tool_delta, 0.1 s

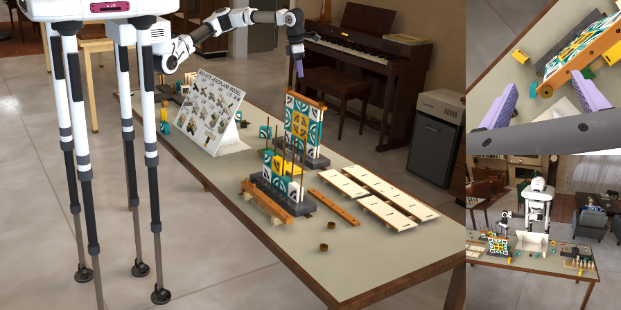R 287 541 1981, 17 98 1, 0 1 -100, 73. Base. Camera 883, 1 43 90, 100 -2 0

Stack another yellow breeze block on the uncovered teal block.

R500500500 B500528500
